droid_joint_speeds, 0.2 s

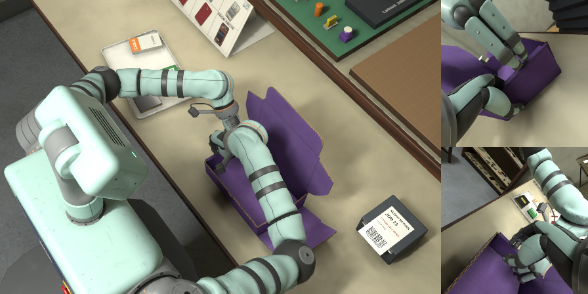R joints 63 16 -58 91 88 -80 11, 396 116 85, 0 -5 -100, 3 100 -5, 21, tips 12 23 104, 18 56 105, 4 58 105. L joints 42 43 -42 90 111 -79 -33, 460 136 23, 0 -5 -100, -1 100 -5, 8, tips 13 -31 103, 18 -51 105, 4 -52 105. Torso joints 295. Base. Camera -35 -471 1312, 31 42 -85, 81 -59 0

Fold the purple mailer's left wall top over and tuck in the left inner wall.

[0.09, -0.03, 0.01, 0.02, 0.05, -0.05, 0.11, 0.78, 0.000, 0.000, 0.000, 0.000, 0.000, 0.000, 0.000, 0.000, 0.000, -0.01, 0.01, 0.00, 0.02, 0.00, 0.01, 0.00, 0.94, 0.000, 0.000, 0.000, 0.000, 0.000, 0.000, 0.000, 0.000, 0.000, 0.001, 0.000, 0.000, 0.00]
